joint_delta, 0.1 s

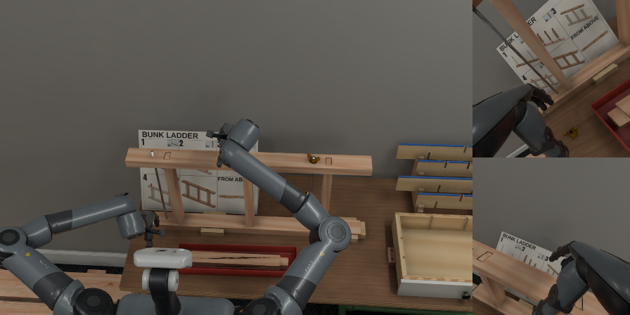R joints 81 55 -45 101 74 -82 69, 637 -57 397, 0 36 -93, 100 -1 0, 60, tips 17 -6 123, 28 97 125, 6 44 75, -13 40 67. L joints 82 83 -86 121 -121 57 -109, 515 184 105, 0 0 -100, -100 -4 0, 79, tips 17 1 124, 28 -94 125, 6 -94 125, -13 -41 67. Torso joints 526. Base. Camera -587 -267 1692, 68 9 -73, 9 -100 -5

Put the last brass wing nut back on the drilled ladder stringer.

R500500500500500500500499t500500500i500500500m500500499r500500500 L470476489490449486532501t500500500i500500500m500499500r500500500 B500500500
